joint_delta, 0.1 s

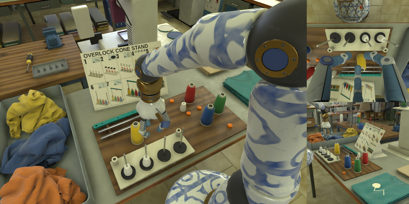R joints -37 7 -25 123 4 52 -50, 392 80 206, -2 0 -100, 51 86 -1, 35, tips 0 -26 147, 22 13 146, -22 13 146. Torso joints 541. Base. Camera 28 261 732, 63 -33 -70, -47 -88 -1

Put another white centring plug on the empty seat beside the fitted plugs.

R566537474459518513400499t500500500i500500500m501500500 B500500500
